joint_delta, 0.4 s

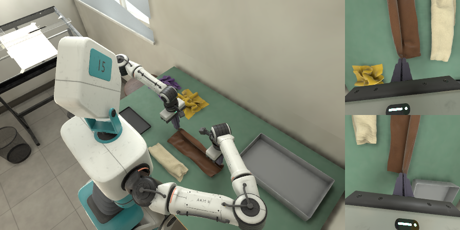R joints 110 61 -108 121 -87 81 -32, 411 -260 84, 10 0 -99, 99 1 10, 2. L joints 102 21 -99 107 93 -82 -4, 415 37 79, 11 0 -99, -99 -1 -11, 3. Torso joints 273. Base. Camera -42 -532 1025, 40 52 -76, 74 -67 -7

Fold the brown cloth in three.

R489547488590427474553502 L498502481573441517579502 B500500500
